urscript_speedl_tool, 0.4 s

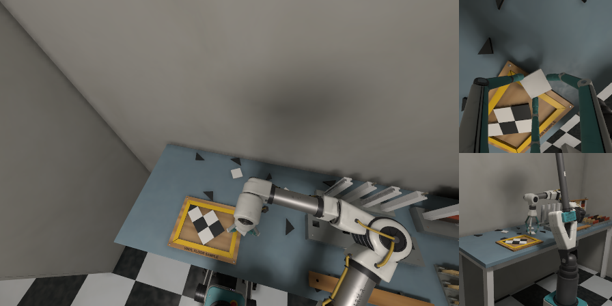R 57 806 140, 1 100 1, -12 1 -99, 59, tips 0 -36 199, 29 17 199, -33 19 199. Base. Camera 861, 0 83 55, 100 0 0

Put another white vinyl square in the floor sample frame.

speedl(in_tool([-0.133, 0.117, 0.036, 0.01, 0.01, 0.61]), a=5)
rq_move(192)
set_thumb([0.000, 0.000, 0.000])
set_index([0.000, 0.000, 0.000])
set_middle([0.000, 0.000, 0.000])
set_base([0.000, 0.000, 0.000])
